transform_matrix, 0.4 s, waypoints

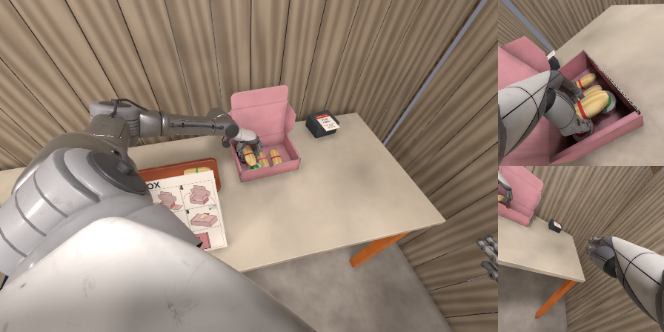R 497 -298 1041, 30 17 -94, 82 47 34, 36, tips 30 105 101, 29 152 109, 5 162 115, -19 157 105. L 603 448 855, 0 -1 -100, -82 58 0, 39, tips 14 -23 134, 25 -78 136, 7 -78 135, -11 -78 131. Base. Head 39 52. Camera 113 49 1583, 48 39 -79, 63 -78 0
right matrix: -0.497 0.816 0.296 0.497 0.868 0.467 0.171 -0.298 0.001 0.342 -0.940 1.041; gripper: 0.036; thumb: 0.030 0.105 0.101; index: 0.029 0.152 0.109; middle: 0.005 0.162 0.115; ring: -0.019 0.157 0.105
left matrix: -0.578 -0.816 -0.005 0.603 -0.816 0.578 -0.010 0.448 0.011 -0.002 -1.000 0.855; gripper: 0.039; thumb: 0.014 -0.023 0.134; index: 0.025 -0.078 0.136; middle: 0.007 -0.078 0.135; ring: -0.011 -0.078 0.131
base: 0.000 0.000 0.000
head: 0.684 0.904

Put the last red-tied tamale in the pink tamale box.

right matrix: -0.507 0.810 0.295 0.497 0.862 0.475 0.176 -0.299 0.003 0.343 -0.939 1.041; thumb: 0.030 0.105 0.100; index: 0.028 0.155 0.104; middle: 0.005 0.165 0.110; ring: -0.019 0.156 0.106
left matrix: -0.578 -0.816 -0.003 0.601 -0.816 0.578 -0.006 0.450 0.007 -0.001 -1.000 0.831; gripper: 0.024; thumb: 0.014 -0.026 0.133; index: 0.025 -0.075 0.135; middle: 0.007 -0.077 0.135; ring: -0.011 -0.077 0.131
base: 0.000 0.000 0.001
